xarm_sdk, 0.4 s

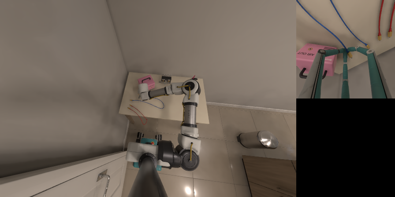R 562 143 98, 27 17 -95, -20 97 12, 2, tips 0 -4 198, 11 8 198, -5 1 197. Camera 61 4 1076, 43 5 -90, 11 -99 0
arm.set_servo_cartesian([561.9, 143.0, 98.4, 172.8, 17.5, -170.3])
arm.set_gripper_position(10)
arm.move_thumb(0.0, -4.3, 197.7)
arm.move_index(10.7, 7.5, 198.4)
arm.move_middle(-4.7, 1.0, 197.0)

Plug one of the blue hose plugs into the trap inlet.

arm.set_servo_cartesian([562.5, 56.8, 114.8, 158.6, 26.0, -195.6])
arm.set_gripper_position(83)
arm.move_thumb(0.0, 12.7, 190.8)
arm.move_index(-14.4, -8.4, 187.5)
arm.move_middle(16.3, -9.9, 187.0)
